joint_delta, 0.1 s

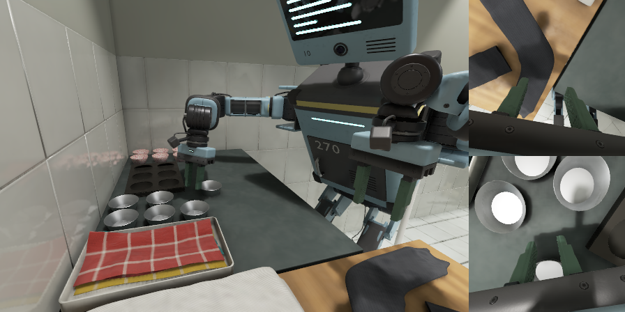R joints 122 46 -91 103 83 -80 32, 559 -218 59, 16 7 -98, 42 -91 1, 31. L joints 127 55 -77 124 -78 103 -115, 421 237 162, 0 0 -100, -10 -100 0, 55. Torso joints 320. Base. Camera 836 367 357, -57 -77 -30, -81 59 3

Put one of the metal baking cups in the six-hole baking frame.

R510522508540508484517523
